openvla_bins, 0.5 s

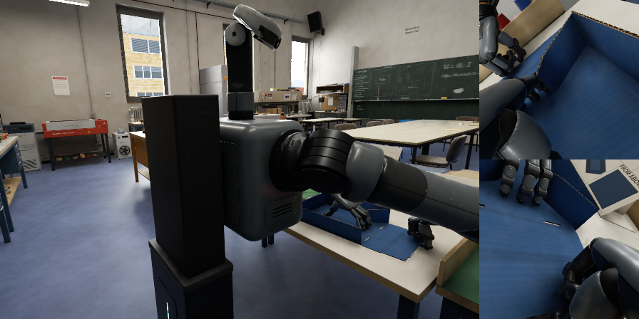R 615 292 895, 1 98 22, -2 -22 98, 1, tips 17 23 107, 24 36 73, 6 44 75, -13 40 67. L 425 261 1050, 4 98 22, -64 -14 75, 96, tips 17 37 106, 32 -130 106, 6 -131 107, -21 -131 104. Base. Camera 1292, -2 -98 -22

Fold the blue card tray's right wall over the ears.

127 125 129 128 128 128 2 128 128 128 128 128 128 128 128 128 128 128 128 128 128 128 128 128 128 255 127 127 128 128 128 128 128 129 128 128 128 128 128 128 128
